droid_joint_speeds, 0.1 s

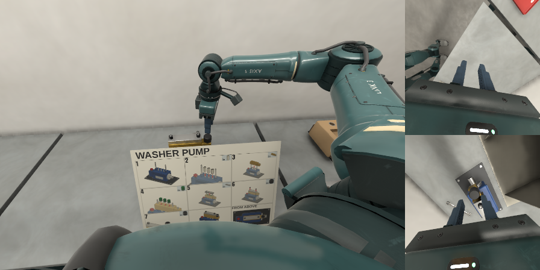R joints 97 56 -102 103 -87 84 -1, 458 -272 212, 0 0 -100, -74 67 0, 39. L joints 120 62 -122 94 -77 84 -62, 468 373 270, 0 1 -100, 100 0 0, 28. Torso joints 479. Base. Head -30 45. Camera 100 -40 589, 61 -35 -71, -50 -87 0

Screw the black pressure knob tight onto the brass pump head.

[0.22, 0.32, 0.16, -0.32, 0.14, 0.39, -0.62, 0.65, 0.00, 0.00, 0.00, -0.01, 0.00, 0.00, -0.01, 0.75, 0.000, 0.000, 0.000, 0.00, 0.00, 0.00]
